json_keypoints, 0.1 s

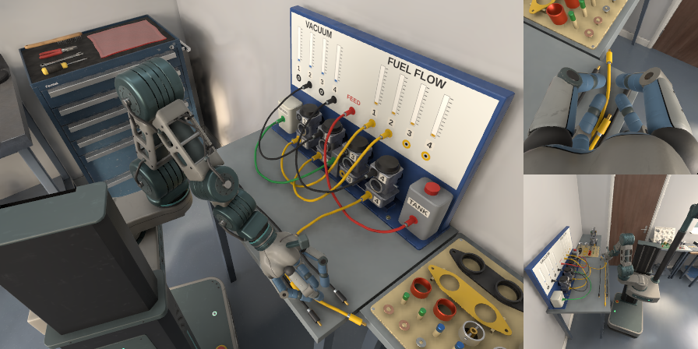R -245 -450 69, -50 -52 -69, -17 84 -51, 28, tips 0 -24 157, 24 0 157, 0 23 158, -24 0 158. Base. Camera -591 -283 800, 70 -14 -70, -26 -96 -7
{"arm": {"points": [-185.0, -387.3, 152.6, -240.7, -469.9, 81.5, -249.0, -429.3, 57.1], "thumb": [0.0, -23.8, 157.4], "index": [23.6, 0.0, 157.2], "middle": [0.0, 23.4, 157.6], "ring": [-23.9, 0.0, 157.8]}, "base": [0.0, 0.0, 0.000]}

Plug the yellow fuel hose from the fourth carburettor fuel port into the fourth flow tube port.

{"arm": {"points": [-192.7, -399.3, 150.5, -249.7, -481.1, 79.5, -257.4, -440.0, 54.9], "middle": [0.0, 24.2, 157.3], "ring": [-24.0, 0.0, 157.7]}}
